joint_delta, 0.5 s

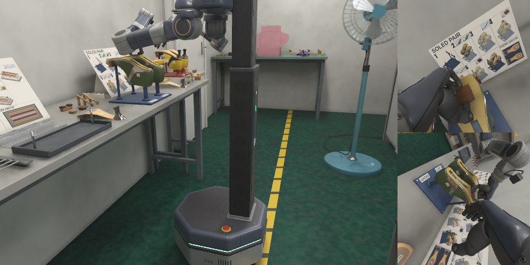R joints 75 75 -54 97 106 -89 -79, 464 -309 1123, 50 0 -86, 0 100 0, 70, tips 15 4 124, 21 89 125, 4 89 125, -13 90 122, -27 90 109. L joints -1 81 -66 83 42 -94 75, 525 -100 1079, 0 -16 -99, -100 -1 0, 23, tips 17 -21 107, 17 -72 108, 7 -45 64, -10 -42 57, -22 -41 52. Torso joints 600. Base. Camera -380 1421 1203, 31 -89 -32, -95 -32 -3

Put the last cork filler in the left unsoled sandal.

R499501501500501500501501t500500500i500501500m500500500r500501500l500502500 L534519524512525485469508t499506501i499494500m500500506r500502503l501502503
